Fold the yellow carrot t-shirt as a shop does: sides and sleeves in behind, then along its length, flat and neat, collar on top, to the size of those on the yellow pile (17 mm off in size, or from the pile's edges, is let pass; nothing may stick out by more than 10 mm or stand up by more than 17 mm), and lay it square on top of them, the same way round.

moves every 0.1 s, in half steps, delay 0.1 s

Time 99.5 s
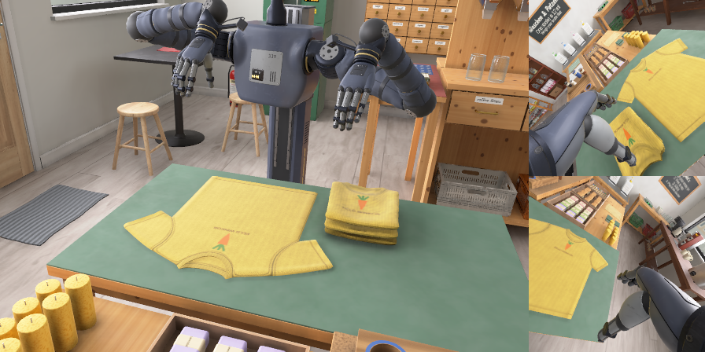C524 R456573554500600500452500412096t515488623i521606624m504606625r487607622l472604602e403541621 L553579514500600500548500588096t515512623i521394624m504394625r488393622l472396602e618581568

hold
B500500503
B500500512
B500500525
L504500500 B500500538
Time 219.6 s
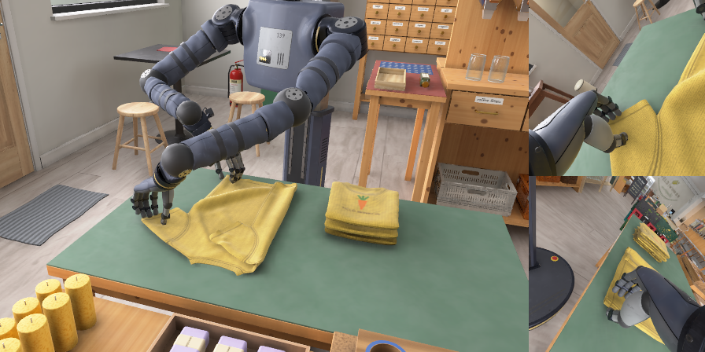C524 R477639553506600498595494470030t515524625i521569625m504569625r487570622l472572609e408587625 L437639492493600500568504427034t515477624i521429625m504429626r487429622l473426609e518572511

R502502500t501512497i500495499m500497499r500495500 L503504497t501486497i499506499m500504499
R504502499500500498500t502521494i500489498m500494498 Lt502476493i499512497m500506498
Rt503527489i500485495m500492497r500498500l500498500 L504502499t503470488i499517495m500509497r500502500l500502500
R501500498t503524490i499486496m500492498r500498500l500498500 L504500499t503477490i500514496m500508498r500503500l500503500
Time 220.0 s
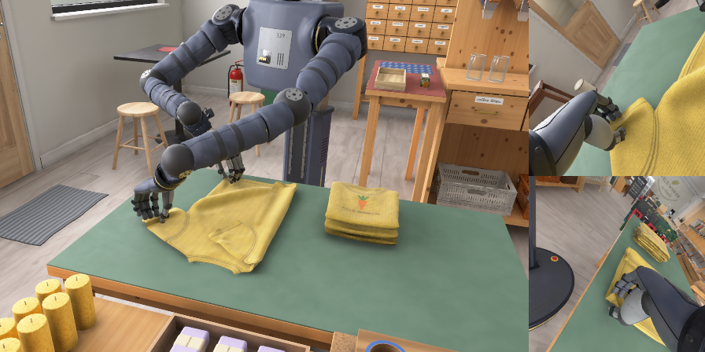C524 R477639553506600498595493470019t516533623i521566625m504567625r487565622l472567609e409587625 L437640491493600500568504427021t516468623i521433625m504432625r487434622l472432609e518572511

R503500497t502515493i499490497m500493498r500497500l500497500 Lt502487495m500506499r500503500l500504500
Rt502513495r500497500l500497500 L501500498t501489496i500510497m500504500r500504500l500504500
R502500500t502511495m501495499r500496500l500496500 L503500497t501490496i499511497m500504499r500504500l500504500
R502500500t501510496i500489497r500496500l500496500 Lt501492497i499511497m501504499r500504500l500504500
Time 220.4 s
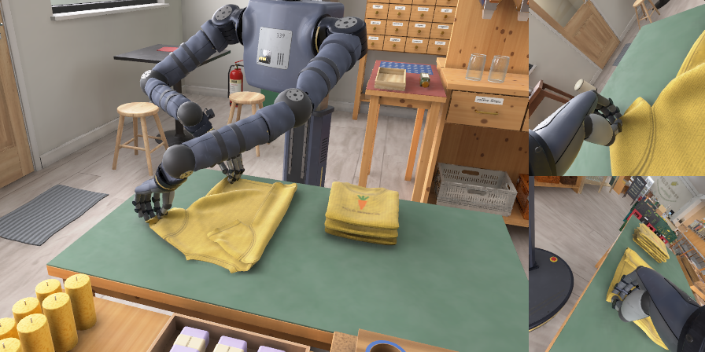C524 R478640553507600498595493470000t516548619i520560624m504560623r487561622l472563609e409588625 L438640491493600500568504427000t517452618i521439624m504440623r487438622l472436609e519572511

R504500499m500495499 L501500498t501493497r500503500
Rt501511495m500495499r500498500l500498500 L501500498m500503500r500503500l500502500
R502500500t502515493i500486495m500494498r500498500l500498500 L503500497t501489495i500513496m500504499
R502500500r500498500 Lt502483491i500516494m500506498l500501500
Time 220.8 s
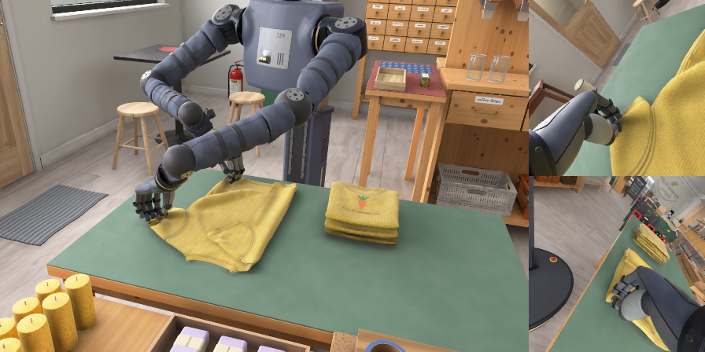C524 R479640553507600498595493470000t516547619i521559624m504558624r487557622l472559609e409588624 L438639491493600500568504427000t517452619i521439624m504442623r487442622l472440609e519572510

R504500499t502518491i499484494m500494498l500498500 L501500498t502482491i499517494m500507498l500501500
Rt502520489i498483493m500494498r500498500 L501502498t502481490i499518493r500501500l500502500
R502500500i498482493m501494498 L501502498t502480490m501506498r500502500
R502500500t502521489m501494498l501499500 L503502497t502480489i499519492m501506497l500502500
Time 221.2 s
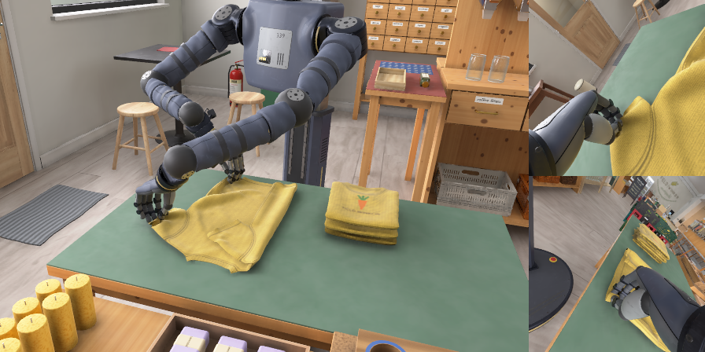C524 R479640553507600498595493470000t517548620i521560625m504555623r487555622l472557609e409588624 L438639490493600500568504427000t517452619i521440625m504444623r487444622l472442609e519572510

R504500499i499481493r500499500 Lt502480489m501507497r500502500l500502500
Rt502522488m500493497r500499500l500498500e497494495 Li497520492m500507497
Ri499480492
Rr500499500
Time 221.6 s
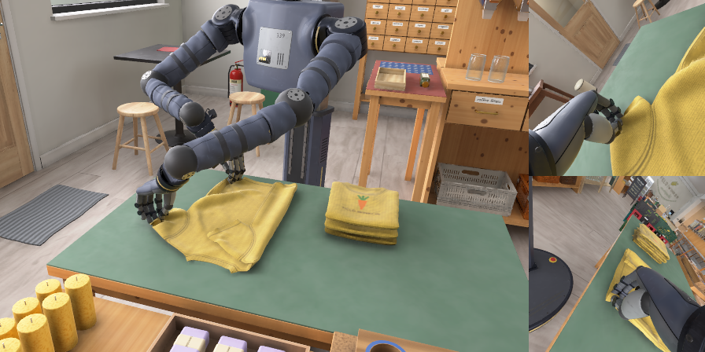C524 R480639552507600498595493470000t517548620i521560625m504555624r487554622l473556609e409587623 L439639490493600500568505427000t517451619i523440625m504445624r487446622l472444609e519572510

Rm501493497r500499500 Lt502480489r500501500l500501500
Lm501507497
Rt503523487
Li498521492
Ri499479492 Lt503479488
Rl500499500 L500500500
R500498500r500499500 L503496497m500507497r500501500
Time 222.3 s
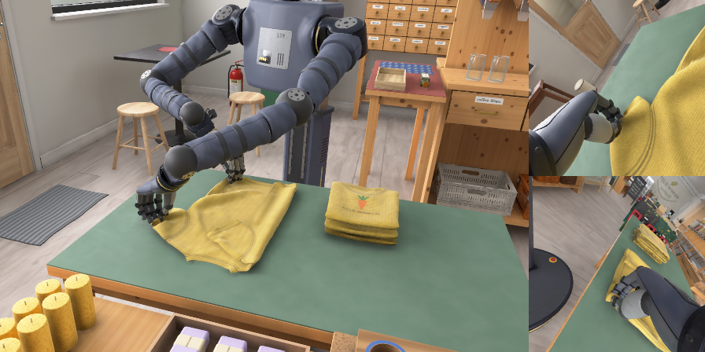C524 R480639552507600498595493470000t516548620i520560625m504554624r487552622l472555609e409587623 L439639490493600500568505427000t517451620i521440626m505445624r487447622l472445609e519572510

R500494500m501493497 L505490497498498500500e519492485
R502490500 L509482496496496501500t503478488i499521491l500501500
R504488499 L513476495496494499500m501507497
R504486499i502478491 L517472496498494499500
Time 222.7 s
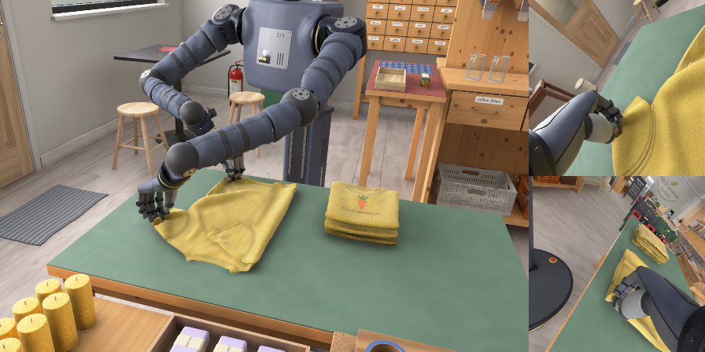C524 R480639552507600498595493470000t516548620i517560626m504554624r487552622l472554609e409587623 L440638489493600499569504427000t516451620i521440626m504446624r487448622l472445609e523571507

R504484499 L517470494498494500500m500508496r500501500
R502486500 L514472492496494501500t502478487
R502488500 L513474495496494499500i496522491
R502490500 L512480497l501501500
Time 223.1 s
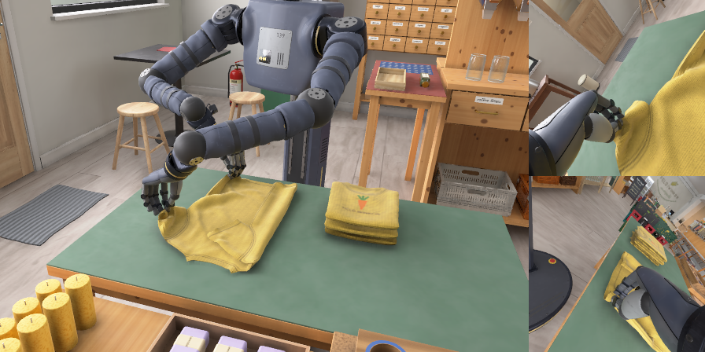C524 R480635552507600498595493470000t516548620i517560626m504554624r487552622l472554609e408586622 L443631487494600495572501431000t518451620i524440626m504447624r487449622l472446609e532569503

R502492500 L508486498498498500500
L504492499500498500500t502477487
hold
hold
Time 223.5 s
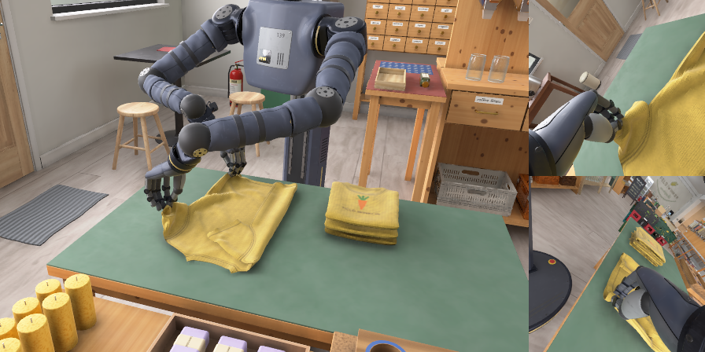C524 R481634552507600498595493470000t516548620i517560626m504554624r487552622l472554609e408585622 L445628487494600494574500433000t517451620i522440626m503447624r487449622l473447609e535568501

Lm501507497r500501500
hold
R502498500 L506494499500496500500l500501500
R504496499 L513484495500492500500i497523490
R504494501500500498500 L519478493500488500500
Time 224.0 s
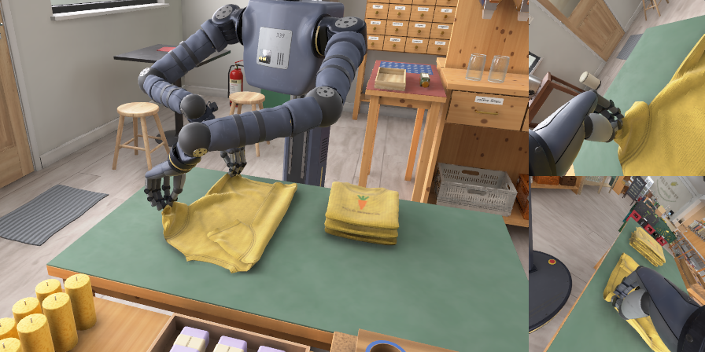C524 R481634552507600498595493470000t516548620i517560626m504554624r487552622l472554609e408585622 L446628487494600494575500434000t517451620i522440626m503447624r487450622l473447609e536568500

R504494501 L521476493500486500500m501508496
R504494501500500498500 L521478493500486500500t501478487i490519492
R506494499500500498500 L521478493500486500500r500501500
R506496499499500496500 L521480493500486500500i493519492
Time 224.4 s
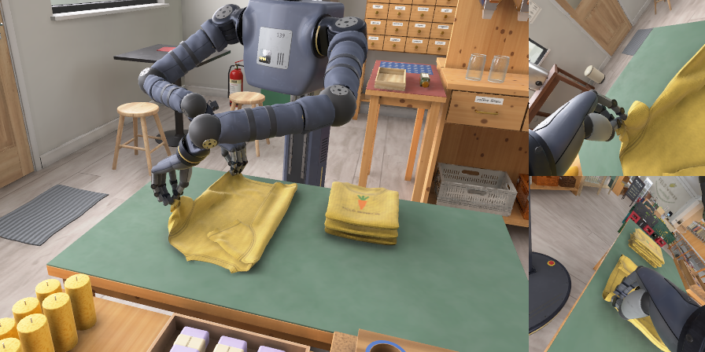C524 R482633552508600498595492470000t516548620i517560626m504554624r487552622l472554609e408585622 L449623485495600493580500440000t518447619i530444625m503449623r487450622l473448609e543566498

R506496499 L521482493500486500500i499524490
R506498499500500498500 L521484495500486500500
R506496499499500496500 L521486495500486500500l500501500e533484492
R506496499499500496500 L523486494500486500500i491520491
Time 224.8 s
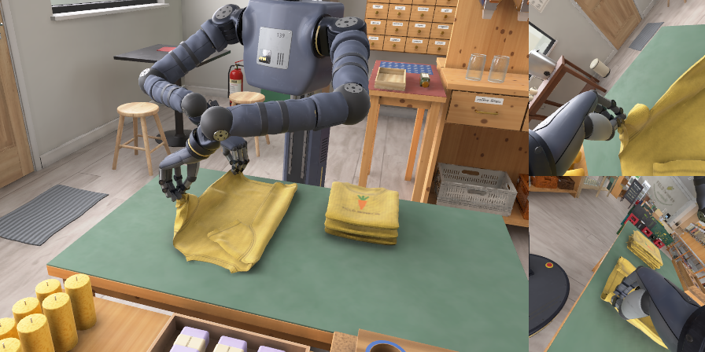C524 R483632552510599497595489470000t516548620i517560626m504554624r487552622l472554609e409586621 L455619484496600493587500450000t518445618i529443626m504452622r487451622l473448609e551565496

R506498499499500496500 L523486492500486500500
R508498498499500494500 L523488494500486500500t502485491
R508498498497500495500 L523488494500484500500i491514493
R508498498497500497500 L523490494500484500500
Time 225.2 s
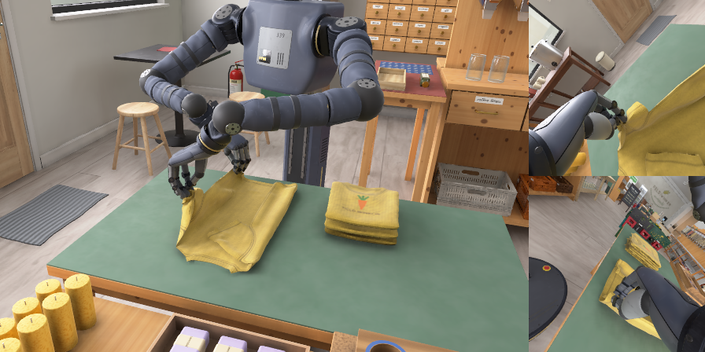C524 R485631551514599496594486470000t516548620i517560626m504554624r487552622l472554609e409586622 L460616482497600492592500460000t517441616i528448624m504451622r487451622l473449609e558562494

R508498498499500496500 L523494492500486500500i493516492
R508498498499500496500 L523498492500486500500i497519491
R508500498499500496500 L525502492500486500500t506489493
R508502498499500494500 L527506493500486500500
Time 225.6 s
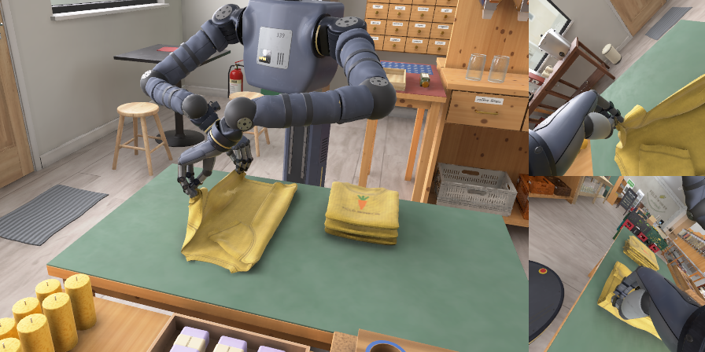C524 R486631551517598495594483471000t516548620i517560626m504554624r487552622l472554609e410587622 L465615480497600492596500471000t513439616i521445625m502449623r487451622l473449609e564560494

R510504498499500494500 L527512491500486500500i495518492m502508497
R510504498499500496500 L527516493500486500500m502508496r500501500
R508504498499500496500 L527518491500486500500
R508504498499500496500 L527518491500488500500l500501500
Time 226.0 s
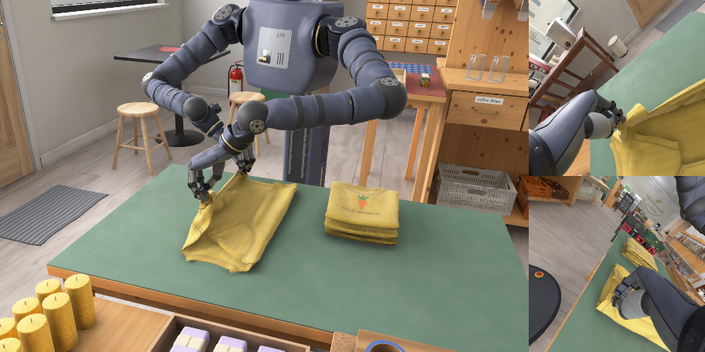C524 R488631550520598494593479471000t516548620i517560626m504554624r487552622l472554609e411589622 L470616479498600491598500480000t515439616i525446625m504448625r487451622l473449609e571561495

R510504498499500496500 L525518494500488500500t503488492
R508504498499500494500 L525518494500486500500
R508506498 L523518494500488500500
R508506498497500497500 L521520493500488500500
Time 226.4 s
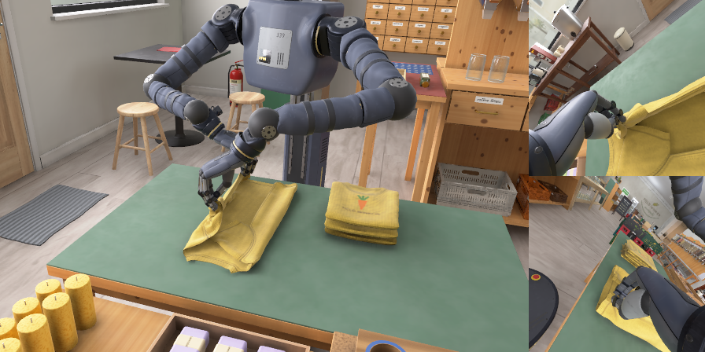C524 R490632549524597493593475471000t516548620i517560626m504554624r487552622l472554609e412590622 L476621477499600491600500491000t516439616i526446625m504448625r487452622l473450609e576561496

R508506498497500497500 L519520493500488500500
R506506499499500494500 L519520495500488500500
R506506499499500494500 L519522495500488500500
R506506499499500496500 L517524496500488500500e513500503
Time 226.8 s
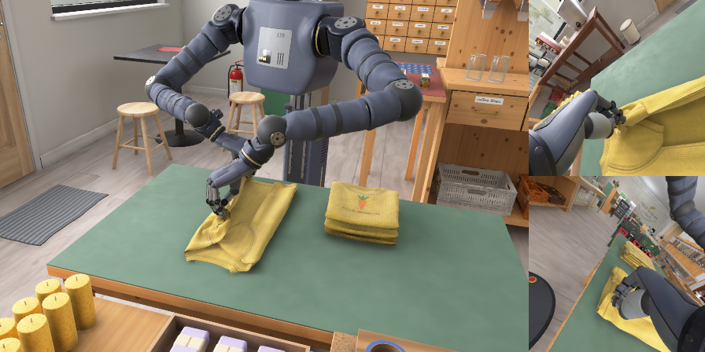C524 R492633549526596492592473471000t516548620i517560626m504554624r487552622l472554609e413592623 L480625476500600491600500499000t516439616i526446625m504448625r487452622l473450609e580562497

R506506499499500496500 L517524496500490500500
R504506499 L513518495500492500500
L506510499
hold
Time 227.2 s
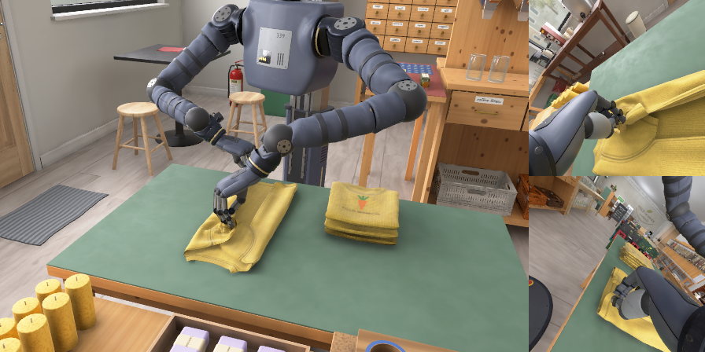C524 R493635548529595491591469472000t516548620i517560626m504554624r487552622l472554609e414594623 L484630475500600491600500508000t516439616i526446625m504448625r487452622l473450609e583563498

R500500500 L500500500
hold
hold
R500502500 L504506499500498500500
R500506500 L508512498
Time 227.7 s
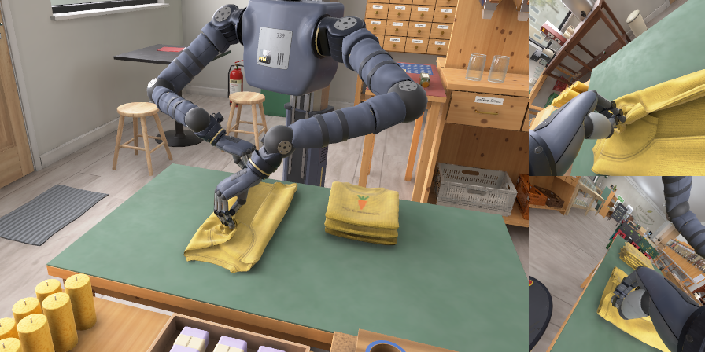C524 R493635548529595491591469472000t516548620i517560626m504554624r487552622l472554609e415594623 L484631474500600491600500508000t516439616i526446625m504448625r487452622l473450609e583563498

R502506500 L510516498500498500500
R502506500 L507514496500498500500
L505512497500496500500
R502504501 L506510499
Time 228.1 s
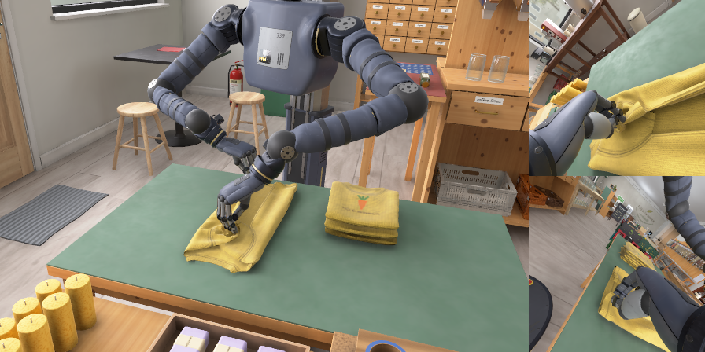C524 R494636548529595491591470472000t516548620i517560626m504554624r487552622l472554609e415594623 L486633474501600491600500510000t516439616i526446625m504448625r487452622l473450609e583564498

L506508499500498500500
R500502500i503478491 L504506499t503489493
Rt502516492i503481493m500495498r500501500l500501500 Lt502496498i494514494m500505497r500498500l500498500
R502500500t499502500i502490497m500499500r500503500l500503500 L502500500t500511505i495506498m500500499r500494500l500495500
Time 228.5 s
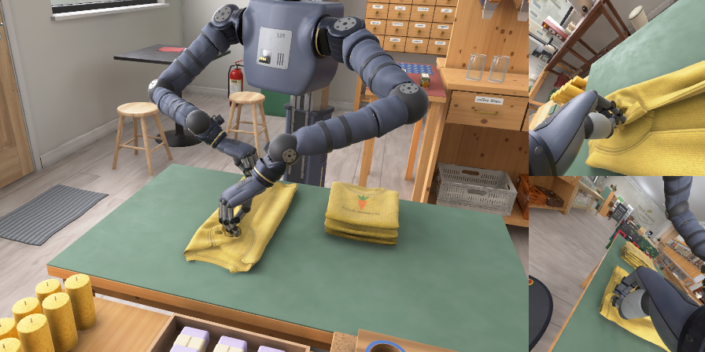C524 R494637548529595491591470472000t518548620i520560626m505554624r487552622l472554609e415595623 L487635473501600491599500511000t516439616i525446625m504448625r487452622l473450609e584564499

Rt497491504i500495499m500502501r500505500l500505500 Lt500522508i497500499m500496500r500492500l499492500
Rt497489504i500496499m500503501 Lt501525509i499499500m500495501l500495500
Rt497489503i500496499 Lt501530510i498499500m500494501l500496500
Rt499493501i500500499m500503500r500502500l501502500 Lt502537511i497497500m500491501r500496500l500495500
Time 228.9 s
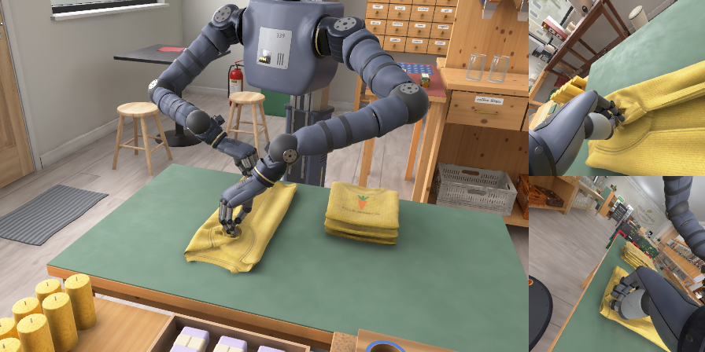C524 R494637548529595491591469472002t515539624i521556625m504556625r487556622l472558609e415595623 L487635473501600491599500511000t514440615i523444625m503448624r487444622l472443609e584564499

Rt500497500i500502500 Lt502542511i496496500m501490501l500496500
Rt500500499l500501500 Lt503547512i496495500m501489502
Rt500501500 Lt504552511m501488502
Rt500499500i500502500m500502500r500502500l500502500 Lt506556511i497492500m502485502r500498500l500498500
L502500500t507558511i497491501m502484503
Lt509559511i497490501m502482503l500498500
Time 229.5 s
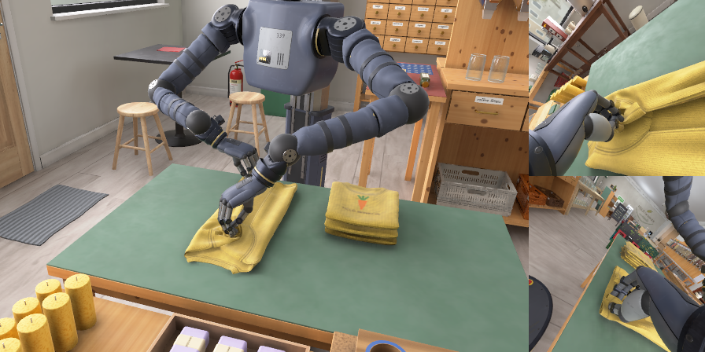C524 R494637548529595491591469472008t515535624i521558625m504558625r487558622l472560609e415595623 L487635473501600491599500511000t514442614i522444624m503447623r487440622l473439609e584564499

Lt510560512i496490502m503481504
Rt500498500i500502500m500502500r500502500l500502500 Lt511562511i496486502m504479504r500497500l500497500
Lt512562511i495485502m505480504
Lt513563511i495484502m505479504
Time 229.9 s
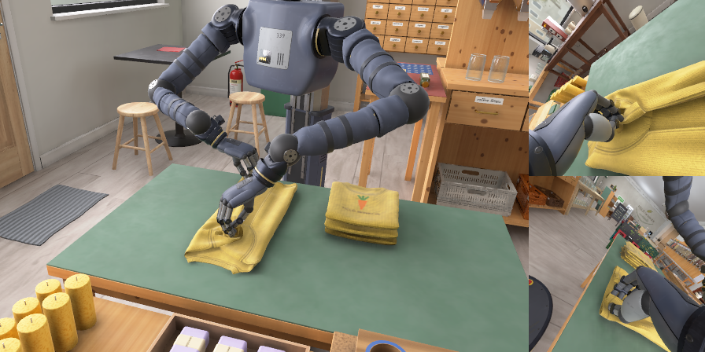C524 R494637548529595491591469472011t515534624i521560625m504560625r487560622l473562609e415595623 L487635473501600491599500511000t514442614i522443624m504442623r487438622l472436609e584564499

Lt515563511i494483502m505481503
Rt500498500i500502500m500502500r500502500l500502500 Lt499502500i495491500m502493500r500498500l500498500
Lt492477499i496495499m501499499
L502500500t490474499i497498499m501503500
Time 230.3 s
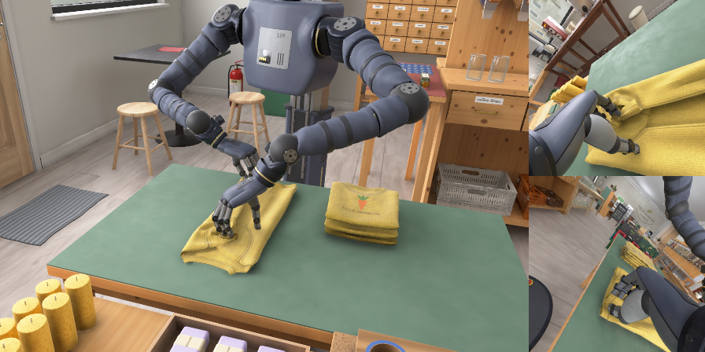C524 R494637548529595491591469472015t515532624i521562625m504562625r487562622l473564609e415595623 L487635473501600491599500511060t526499626i519428626m506421627r487435622l472433609e584564499

Lt494484498i498500500m501506500
R502498500 Li499501500m501508500
Lt498497499i499501500m501510499
R500500500 Li500501501m500511499
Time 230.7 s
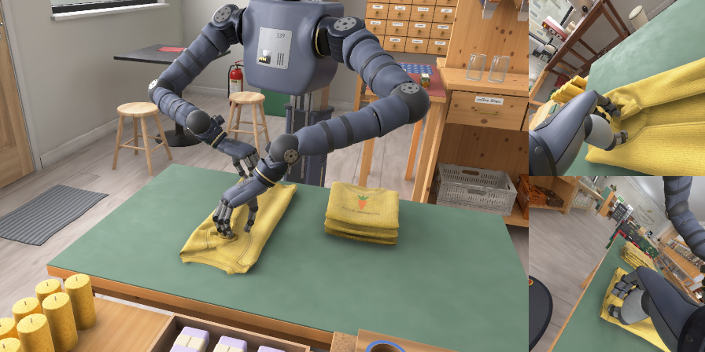C524 R494637548529595491591469472017t514531624i521563625m504563625r487563622l472566609e415595623 L488635473501600491599500511034t516474625i518429625m505423627r487434622l472432609e585564499

Li500500501m500511499
Li501499501m500510498
Lm500509498
Rt501498500i500502500m500501500r500502500l500502500 Lt500502501i501494501m500505498r500498500l500497500
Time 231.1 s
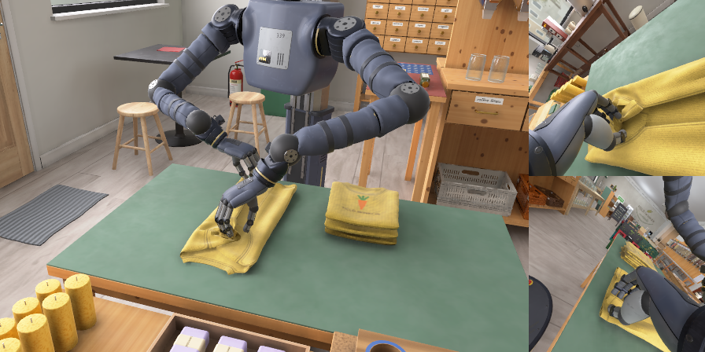C524 R494637548529595491591469472017t514531624i521563625m504563625r487563622l472566609e415595623 L488635473501600491599500511024t515472624i519435625m505432627r487434622l472432609e585564499

Lt500502500m500503498
R500498500t500497500i500503500m500503500r500503500l500503500 Lt500504500i501492500m500498498r500496500l500496500
Lm500496499
R500498500t500498500 Lm500495501
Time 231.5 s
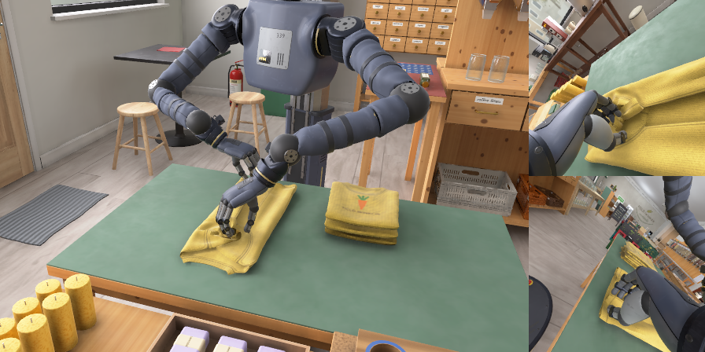C524 R494637548529595491591469472021t515529624i521565625m504565625r487566622l472568609e415595623 L488635473501600491599500511027t515474624i520429626m505436624r487432622l472429609e585564499

Li500502500m499496501
Rt500498500i500502500m500502500r500502500l500502500 Lt500502500i500501500m499495501r500497500l500497500
R500498500t500498500 Li500501500
Ll500498500
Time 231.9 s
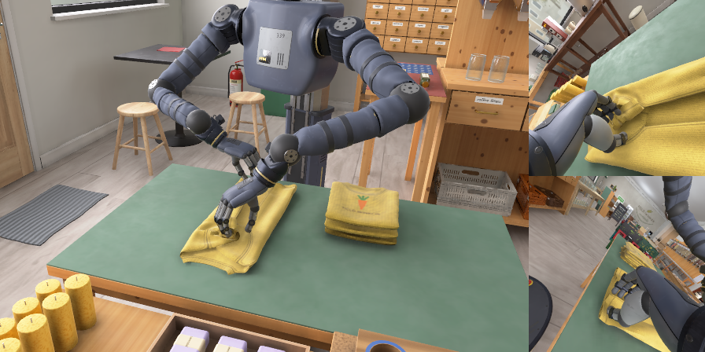C524 R494636548529595491591469472024t515527624i521566625m504567625r487567622l472569609e415594623 L488635473501600491599500511033t515477624i521427626m504431625r487430622l472428609e585564499

hold
hold
R500498500 L502498500502500493500
R500494500 L506498499503502489500
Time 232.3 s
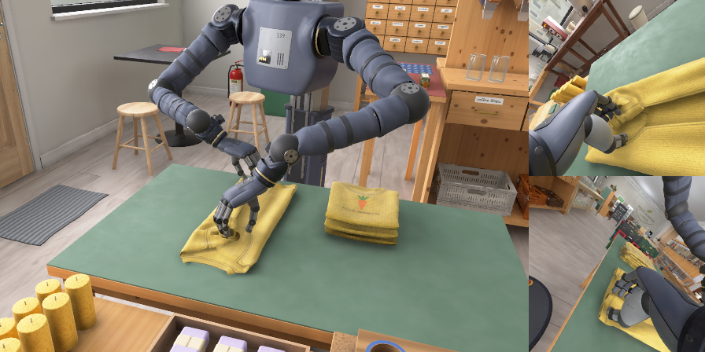C524 R494636548529595491591469472027t515526624i521568625m504568625r487569622l472571609e415594623 L488635473501600492599500511036t514478624i521427625m504428625r487427622l472425609e585564499

R500492500 L506498499503502489500
R500492500500500502500t500499500l500501500 L506498499503502489500
R502490500 L508496498505504488500
R502488501500500502500 L510498498505504488500
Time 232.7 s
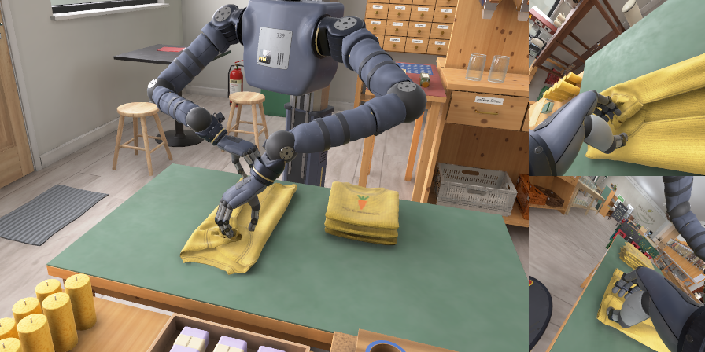C524 R494635548529595491591470472028t515526624i521568625m504568625r487569622l472571609e415594622 L489635473509599494599492510036t514478624i521427626m504428625r487427622l472425609e582563498

R500486502500500502500 L510500499502502491500
R500484500501500504500i500501500m500501500r500501500 L510500499500502494500
R500486500 L510498498500502494500
R500488500500500502500 L512500497501502496500
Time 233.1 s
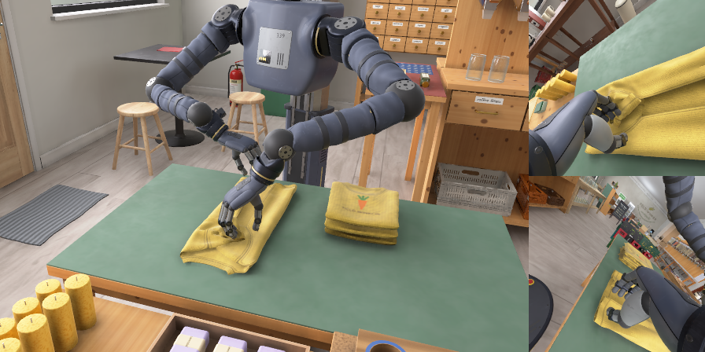C524 R494631548526596492592472471029t515525624i521569625m504569625r487569622l472571609e414592621 L492635473516599496599484507036t514478624i521427626m504428625r487427622l472425609e581562497

R500488500500500502500 L512500499501502496500
R500488500500500502500 L512500499499502496500
R502492500 L512500499499502496500
R500494500 L514502498501502496500
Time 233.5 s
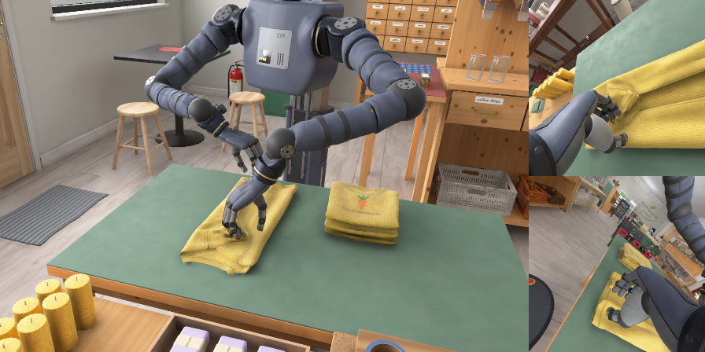C524 R494629548525596492592473471029t515525624i521569625m504569625r487570622l472571609e413591620 L494634472519598496598482506036t514478624i521427626m504428625r487427622l472425609e582562497

hold
L502500500500500498500
hold
hold
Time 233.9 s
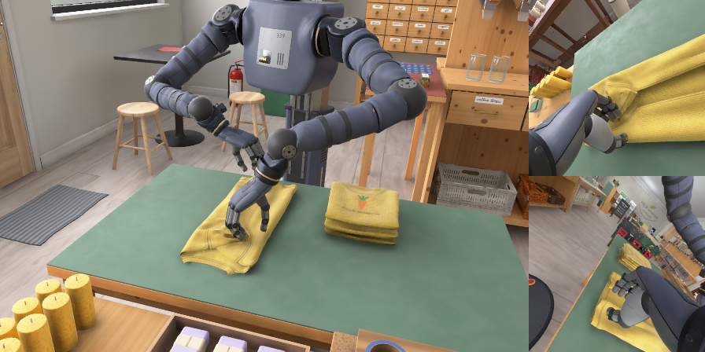C524 R494629548525596492592474471029t515525624i521569625m504569625r487570622l472571609e413591620 L496635472521598496598479505036t514478624i521427625m504428625r487427622l472425609e582561497

L506500500500502500500
L513500501
L515500500500502500500
L513500503
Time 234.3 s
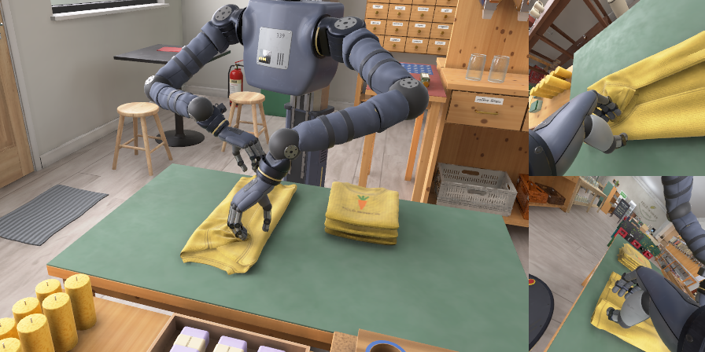C524 R494629548525596492592474471029t515525624i521569625m504569625r487570622l472571609e413591620 L498635472521598495598479504036t514478624i521427625m504428625r487427622l472425609e583561497

L513498501500502500500
L513498501500502500500
L513500501500502500500
L511500501500504500500
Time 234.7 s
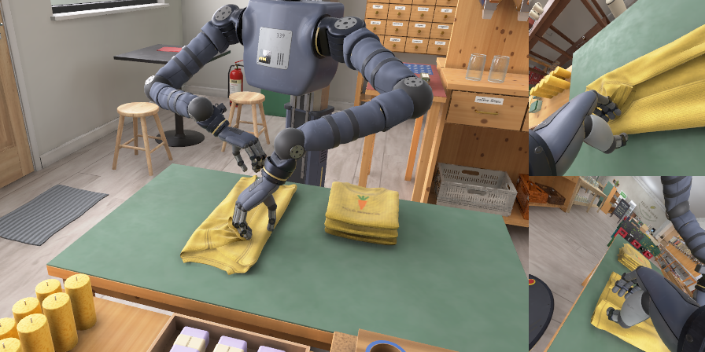C524 R494629548525596492592474471029t515525624i521569625m504569625r487570622l472571609e413591620 L501635472521598495598479503036t514478624i521427625m504428625r487427622l472425609e586561498

L511498501
L513498501500502500500
L513498501
L511498501500502500500
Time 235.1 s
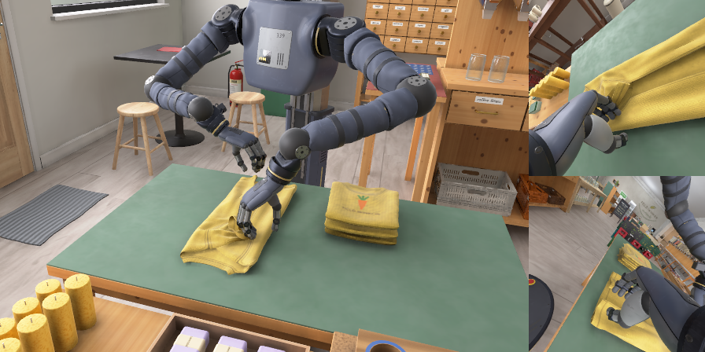C524 R494629548525596492592474471029t515525624i521569625m504569625r487570622l472571609e413591620 L503634472521598495598479501036t514478624i521427625m504428625r487427622l472425609e588560499

L511498501
L513498501500502500500
L513498501500504500500
L511498501
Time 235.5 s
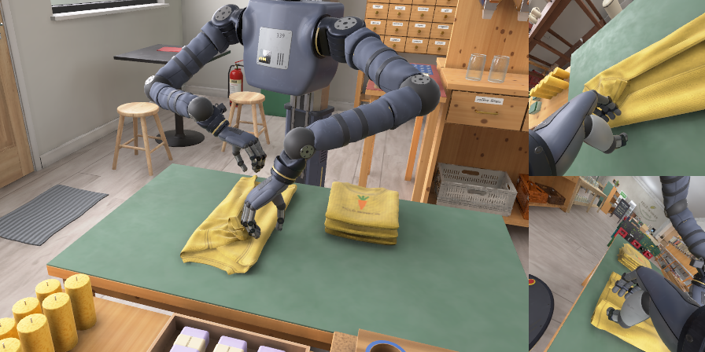C524 R494629548525596492592474471029t515525624i521569625m504569625r487570622l472571609e413591620 L506634473521598494598479499036t514478624i521427625m504428625r487427622l472425609e590559499

hold
L502500500
hold
hold
L496484509504492499500t501502500i500499500m500498500r500499500l500499500
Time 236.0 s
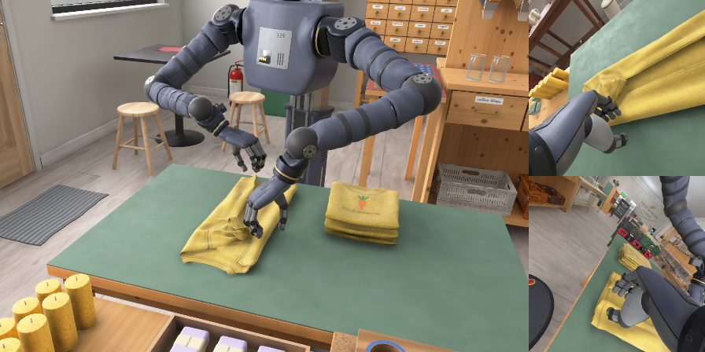C524 R494629548525596492592474471029t515525624i521569625m504569625r487570622l472571609e413591620 L507634473521598494598479498036t514478624i521427625m504428625r487427622l472425609e591559500

L492470517506484499500t501505500i500496500m500496500r500496500l500496500
L486466518503480497500t500505500i500496500m500496500l500496500e497482495
L484470517503480497500t500504500i500497500m500497500r500497500l500496500
L481478515505482497500t500504500i500497500m500496500r500496500l500496500
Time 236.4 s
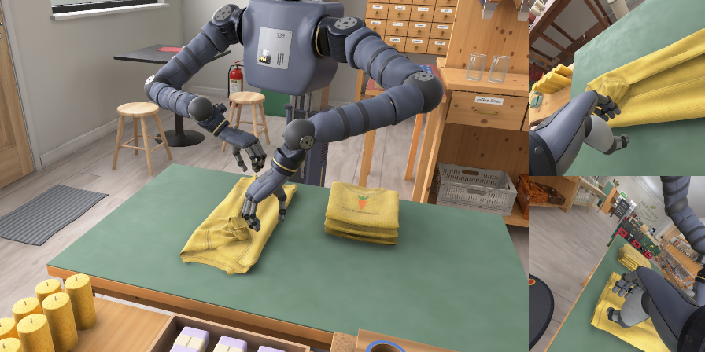C524 R494629548525596492592474471029t515525624i521569625m504569625r487570622l472571609e413591620 L505629475522598499597478507043t515482624i521424626m504424625r487424622l472422609e591557499

L478488512505482497500i500497500
L471492509503484497500t500503500i500497500m500497500r500497500l500497500
L466498511502486500500t500503500i500497500m500497500r500497500l500497500
L457500511500488500500
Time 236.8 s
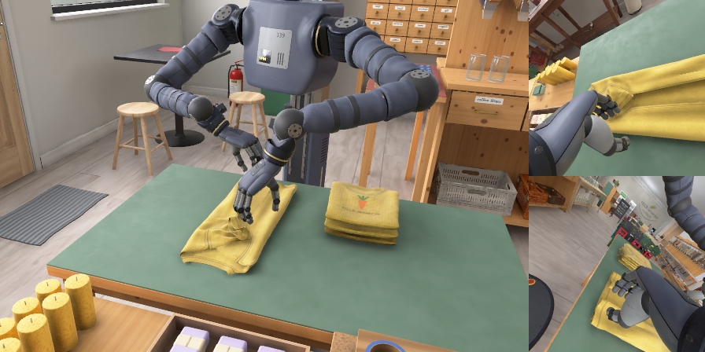C524 R494629548525596492592474471029t515525624i521569625m504569625r487570622l472571609e413591620 L500626478524597505595476519050t515486624i521421626m504420625r487420622l472418609e587556498

L454502512500488498500t500503500i500497500m500497500r500497500l500498500
L453500510500490498500
R500500500 L459502510500490500500t500503500i500497500m500498500r500498500l500498500
L469502508500488500500
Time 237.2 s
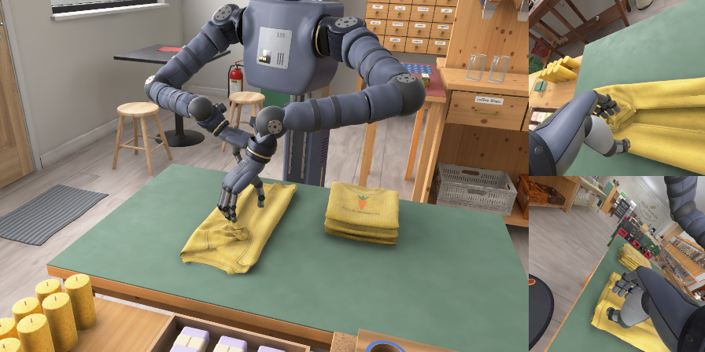C524 R494629548525596492592474471029t515525624i521569625m504569625r487570622l472571609e413591620 L491626481524597507593475528057t515489624i521417626m504417625r487417622l472414609e579559496

L479502505500488498500t500501500i500499500
L488502503
L496506501
L500510500
